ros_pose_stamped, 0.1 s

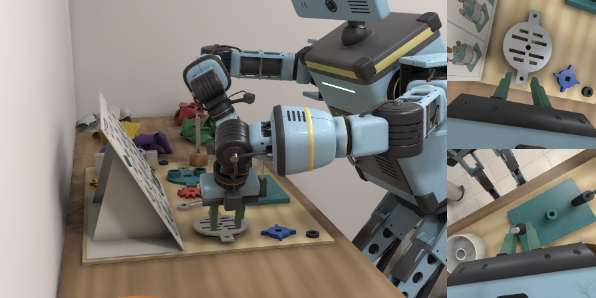R 408 -54 92, -45 19 -87, 40 91 -1, 19. L 600 310 56, -7 -42 -91, -99 15 0, 40. Base. Camera 1023 1486 536, -33 -91 -25, -94 34 -1
right_pose: {position: {x: 0.4080, y: -0.0545, z: 0.0917}, orientation: {x: -0.201, y: -0.946, z: -0.046, w: 0.248}}
right_gripper: {position: 0.0195}
left_pose: {position: {x: 0.6004, y: 0.3102, z: 0.0565}, orientation: {x: 0.637, y: -0.740, z: 0.139, w: 0.165}}
left_gripper: {position: 0.0399}
base: {forward: 0.0000, left: 0.0000, turn_left: 0.000}

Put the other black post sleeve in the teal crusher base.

right_pose: {position: {x: 0.4081, y: -0.0543, z: 0.0681}, orientation: {x: -0.201, y: -0.947, z: -0.047, w: 0.247}}
right_gripper: {position: 0.0000}
left_pose: {position: {x: 0.6004, y: 0.3101, z: 0.0567}, orientation: {x: 0.637, y: -0.740, z: 0.139, w: 0.165}}
base: {forward: 0.0001, left: 0.0002, turn_left: 0.000}
